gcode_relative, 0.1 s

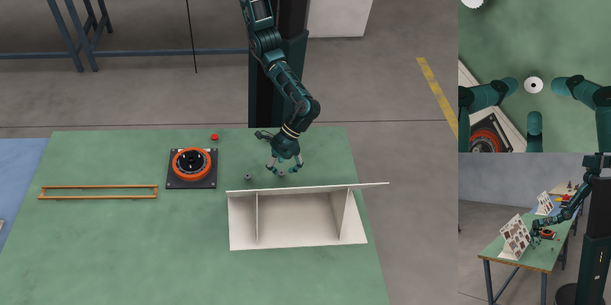R 250 412 856, 0 0 -100, -100 10 0, 42, tips 0 -30 153, 25 15 152, -25 15 152. Base. Camera 850 899 1859, -39 -50 -77, -76 64 -4

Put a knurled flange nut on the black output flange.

G91 G1 X0.2 Y0.1 Z-7.1 A0.0 B0.0 C0.0 S42.9
